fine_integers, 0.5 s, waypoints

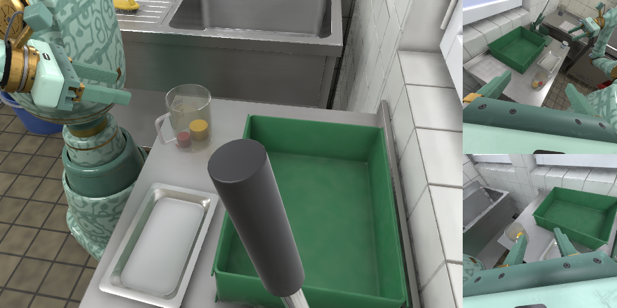R 368 -372 340, 64 53 -55, 64 -77 1, 55. L 378 72 431, 28 -79 -54, -93 -36 4, 110. Camera 643 -813 688, -14 68 -72, 98 18 -2
36820,-37155,34030,-23610,-8652,-12799,5505,37782,7152,43073,19510,-13059,10234,11000

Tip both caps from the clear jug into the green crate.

33493,-27429,17540,-19274,-14614,-9418,5504,37774,7160,43074,19507,-13058,10244,11000
